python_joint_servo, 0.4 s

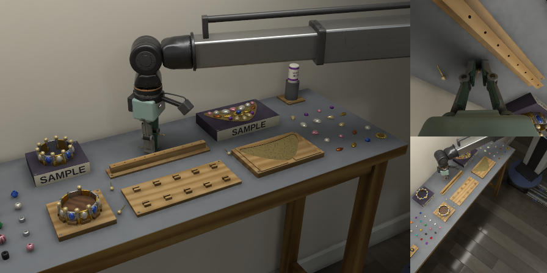R joints 12 87 243 243 0 -86 22, 976 -197 875, 1 -1 -100, 56 83 0, 11. Torso joints 662. Base. Camera 1120 754 1447, -24 -83 -50, -96 28 0
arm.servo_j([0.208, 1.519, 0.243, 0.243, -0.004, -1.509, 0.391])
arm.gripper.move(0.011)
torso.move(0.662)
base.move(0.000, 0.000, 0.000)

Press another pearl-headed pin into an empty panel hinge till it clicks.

arm.servo_j([0.210, 1.531, 0.242, 0.243, 0.016, -1.520, 0.401])
arm.gripper.move(0.000)
